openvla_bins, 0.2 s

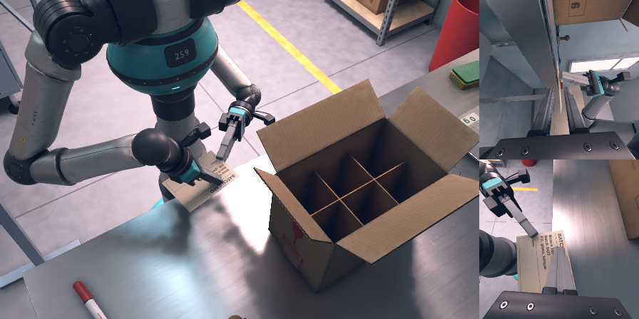R -52 46 1028, 50 30 81, 46 70 -55, 0. L -45 -1 1084, -30 75 -59, 1 -62 -79, 20. Camera 1754, 1 -61 -79

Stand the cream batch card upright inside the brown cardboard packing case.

128 128 128 128 128 128 0 126 135 124 127 129 128 64
